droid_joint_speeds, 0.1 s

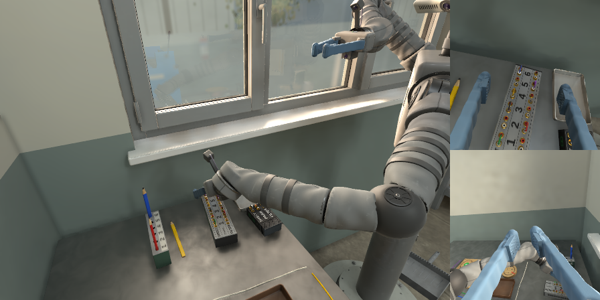R joints 132 0 -92 116 36 -49 125, 322 334 1350, 36 93 -7, 93 -36 3, 18. L joints 10 71 -11 84 125 -58 147, 581 519 921, 64 -44 -63, -54 -84 5, 104. Camera 137 1042 1428, 52 -71 -47, -82 -57 -5

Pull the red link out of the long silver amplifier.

[0.00, 0.00, 0.00, 0.01, 0.00, -0.01, 0.00, 0.86, 0.07, -0.12, -0.19, -0.09, -0.24, -0.11, -0.13, 0.16]
